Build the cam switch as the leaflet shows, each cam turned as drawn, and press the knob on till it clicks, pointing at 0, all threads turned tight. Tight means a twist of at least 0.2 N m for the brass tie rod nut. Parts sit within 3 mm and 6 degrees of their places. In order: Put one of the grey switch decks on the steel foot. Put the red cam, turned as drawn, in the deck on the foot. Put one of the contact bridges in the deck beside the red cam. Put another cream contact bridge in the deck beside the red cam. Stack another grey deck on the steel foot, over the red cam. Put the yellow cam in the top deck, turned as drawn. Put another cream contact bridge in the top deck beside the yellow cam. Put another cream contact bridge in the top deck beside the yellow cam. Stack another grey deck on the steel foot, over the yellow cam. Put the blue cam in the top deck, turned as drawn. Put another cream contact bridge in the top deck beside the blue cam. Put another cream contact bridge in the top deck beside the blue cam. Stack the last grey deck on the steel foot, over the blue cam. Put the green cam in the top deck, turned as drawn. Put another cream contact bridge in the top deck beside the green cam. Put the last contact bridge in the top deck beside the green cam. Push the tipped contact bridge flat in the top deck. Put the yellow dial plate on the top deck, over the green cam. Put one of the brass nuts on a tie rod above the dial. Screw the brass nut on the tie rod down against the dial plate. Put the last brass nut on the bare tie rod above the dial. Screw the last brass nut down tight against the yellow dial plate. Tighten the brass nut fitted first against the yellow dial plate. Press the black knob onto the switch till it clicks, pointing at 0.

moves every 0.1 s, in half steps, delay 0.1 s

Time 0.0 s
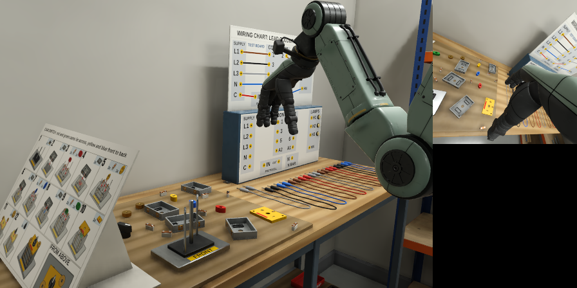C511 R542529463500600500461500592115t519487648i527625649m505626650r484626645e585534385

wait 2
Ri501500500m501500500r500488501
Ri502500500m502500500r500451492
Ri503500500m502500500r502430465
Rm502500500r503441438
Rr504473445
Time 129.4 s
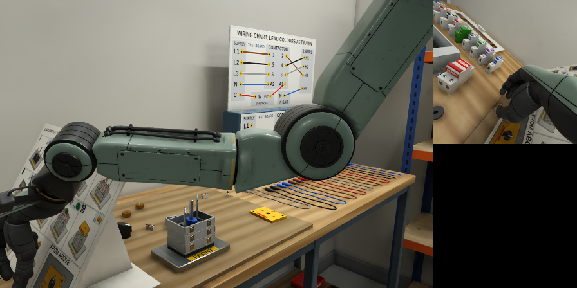C511 R420586381493600495413496549031t519531648i531581650m508582650r487548579e538523375

hold
hold
hold
hold
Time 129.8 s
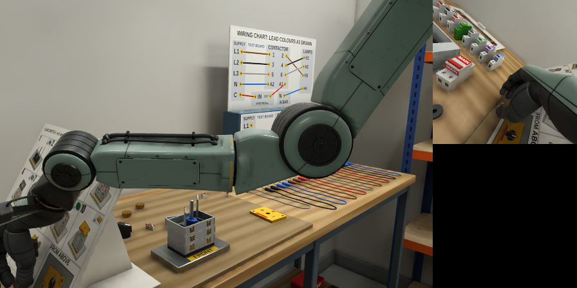C511 R420587381493600495413496549031t519531648i531581650m508582650r487548579e538523375

hold
R499510502500502500500
R499520502
R497520501
R497516501
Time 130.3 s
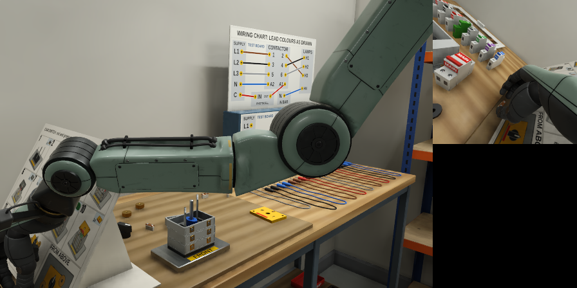C511 R420591382493600495414496550031t519531648i531581650m508582650r487548579e537522375

R500510500
hold
hold
Rt500501500m500498500
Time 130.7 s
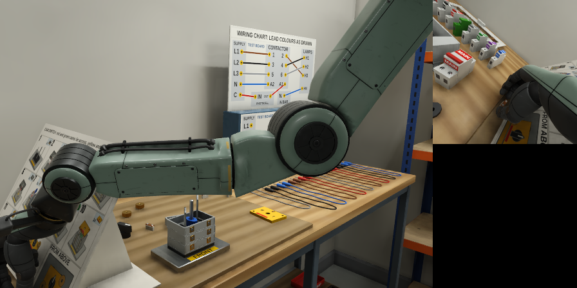C511 R420592381493600495413496550031t519531648i531581650m508581650r487548579e537522375

Rt500504500i500496500m500495500
hold
Rt500504500i500496500m500495500
Rt500499500i500501500m500499500
Rt500501500i500501500m500499500r500500499
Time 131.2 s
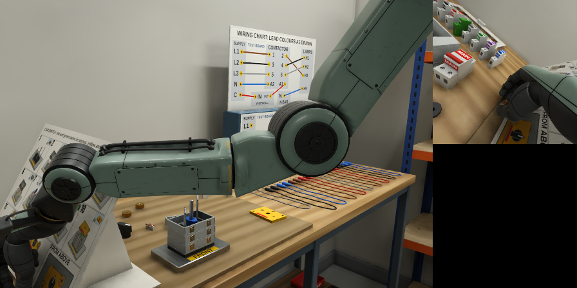C511 R420592381493600495414496550023t519535648i531577650m508576650r487548579e537522375

Ri500499500r500500498
Ri500499500
R500498500
R500488500t500501500m500499499r500500499
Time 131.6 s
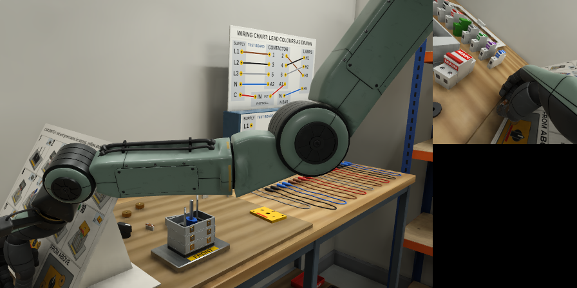C511 R420592381493600495414496550022t519535649i531577650m508576650r487548578e537522375

R500480500i500499500
R500476500
R502476501m500499500
R500484500
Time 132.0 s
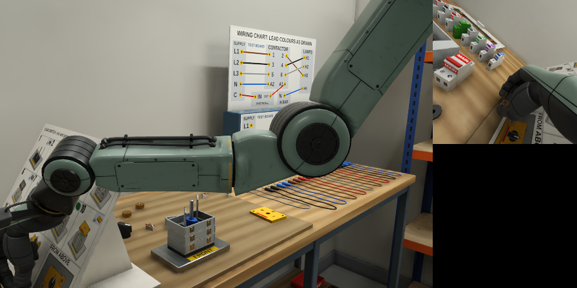C511 R420588382492600495414496550022t519535649i531576650m508576649r487548577e538522375

R500494500
Rt500502500
hold
R502496501
R509482505500502500500m500498500
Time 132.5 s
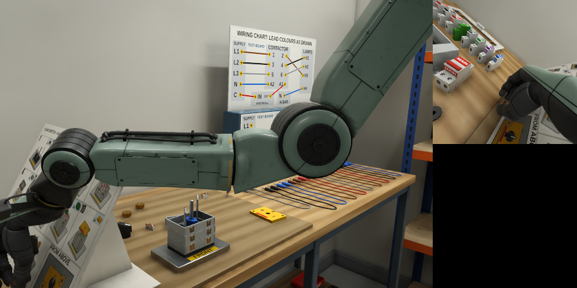C511 R420586382493600495413496550021t520536649i531576650m508576650r487548577e538523375

R517462511i500499500
R528440516501504498500
R538422522503504499500t500502499
R545410525503504499500
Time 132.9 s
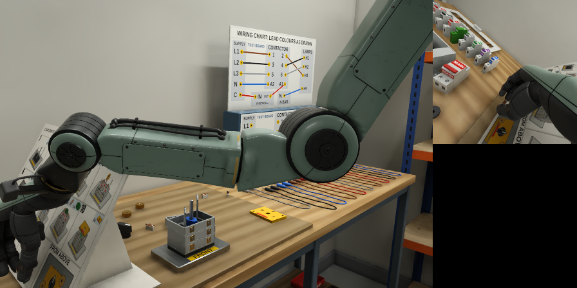C511 R424576384492600496415496552020t520536649i531575650m508575650r487548577e544526376

R549408527502504496500
R547406526502504496500
R546404528502504496500
R548404529502504496500
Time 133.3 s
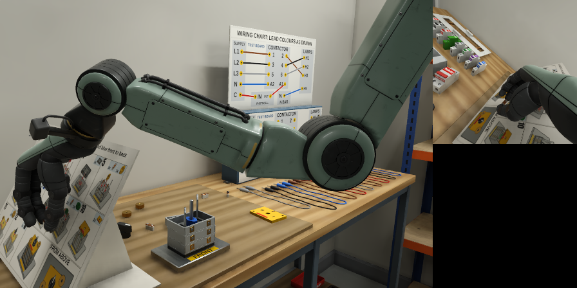C511 R433558389492600498416495554020t520536648i531575650m508575650r487548577e548528377

R551406528503504495500
R552406526505504496500
R552406526
R554406526504502497500
